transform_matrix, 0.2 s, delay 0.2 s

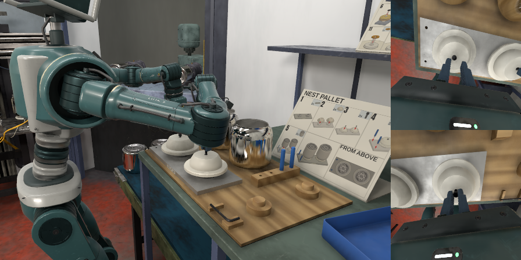R 429 -166 125, 3 -1 -100, 16 -99 1, 12. L 421 29 143, 13 0 -99, -2 -100 -1, 24. Base. Camera -56 -995 497, 45 84 -31, 88 -47 0
right matrix: 0.987 0.159 0.028 0.429 0.159 -0.987 -0.005 -0.166 0.026 0.010 -1.000 0.125; gripper: 0.012
left matrix: 0.991 -0.022 0.132 0.421 -0.023 -1.000 0.003 0.029 0.132 -0.006 -0.991 0.143; gripper: 0.024
base: 0.000 0.000 0.000

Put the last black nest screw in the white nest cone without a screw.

right matrix: 0.987 0.159 0.028 0.430 0.159 -0.987 -0.004 -0.166 0.027 0.009 -1.000 0.114; gripper: 0.022
